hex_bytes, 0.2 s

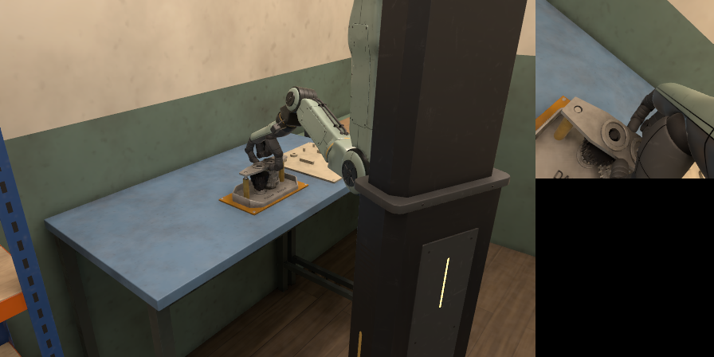R -20 515 1248, -1 100 3, -74 -3 67, 26, tips 22 25 129, 22 87 130, 8 54 75, -13 51 67. Base. Camera 593, -1 40 91, 100 2 0

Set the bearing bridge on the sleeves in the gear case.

8017FF82D800800800E79800800800800800800800800800800800800800800800
